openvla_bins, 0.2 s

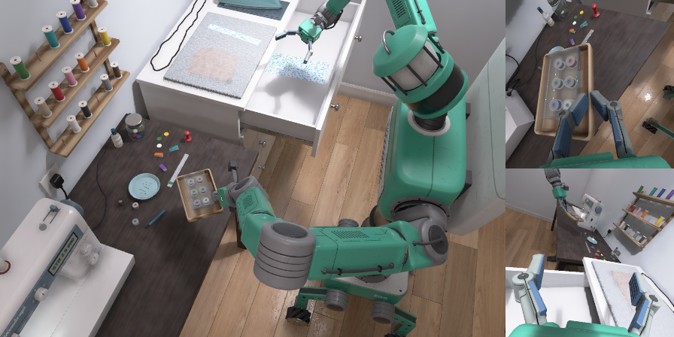R 134 -425 1529, -67 70 -25, -74 -66 15, 116. L -103 79 1282, -45 5 89, 86 -25 45, 6. Base. Camera 2014, 0 -57 -82

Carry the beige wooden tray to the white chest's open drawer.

128 128 128 128 128 128 255 132 118 132 126 123 123 0 128 128 128
